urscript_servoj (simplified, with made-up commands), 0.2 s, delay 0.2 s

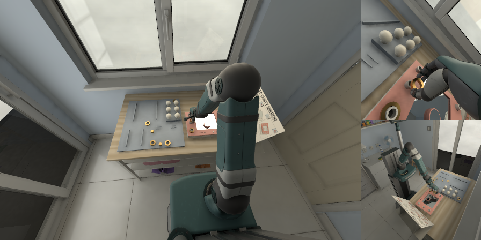R joints -2 28 126 -11 0, 554 31 836, 0 0 -100, 100 3 0, 31, tips 15 23 124, 21 68 125, 4 69 125. Torso joints 583. Base. Head -5 52. Camera 15 166 1528, 61 -6 -79, -9 -100 0
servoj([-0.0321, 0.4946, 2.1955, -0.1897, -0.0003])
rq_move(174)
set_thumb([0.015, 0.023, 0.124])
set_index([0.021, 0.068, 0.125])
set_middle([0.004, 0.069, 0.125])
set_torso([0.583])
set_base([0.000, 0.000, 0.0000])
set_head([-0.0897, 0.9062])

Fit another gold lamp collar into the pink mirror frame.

servoj([-0.0426, 0.5005, 2.2009, -0.2097, 0.0068])
rq_move(213)
set_thumb([0.016, 0.034, 0.122])
set_index([0.021, 0.061, 0.124])
set_middle([0.004, 0.066, 0.124])
set_base([0.000, 0.000, -0.0006])
